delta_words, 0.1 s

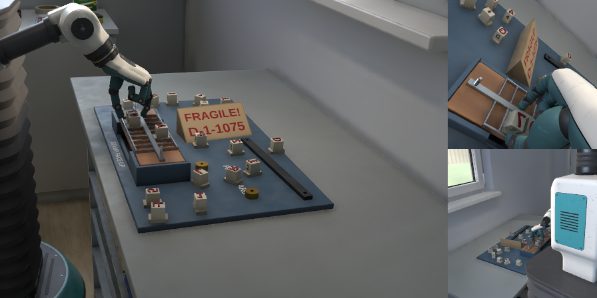R -175 465 1216, 0 100 0, 95 0 30, 22, tips 15 21 124, 15 71 126, 7 45 64, -10 41 58, -22 41 52. Base. Camera 548, 2 41 91, 100 -5 0

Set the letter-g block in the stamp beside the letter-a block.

R right 1 up 16 away 1 open 7t500496500i500507500m499500506r500499507l501498505 B500500500
